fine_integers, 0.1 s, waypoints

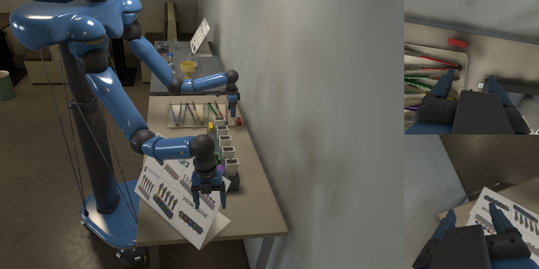R 591 -550 245, 18 -12 -98, -98 -1 -18, 79. L 631 276 128, 10 2 -99, 21 -98 0, 79. Base. Camera 623 -1194 992, -9 81 -58, 99 14 4
59106,-54958,24484,-21840,21812,-3304,7886,63060,27565,12756,-31090,-3321,-1625,7906,0,0,0

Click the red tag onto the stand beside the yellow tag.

59136,-54965,21942,-21843,21815,-3292,7886,63089,27459,10318,-31073,-3337,-1671,7906,-6,29,5
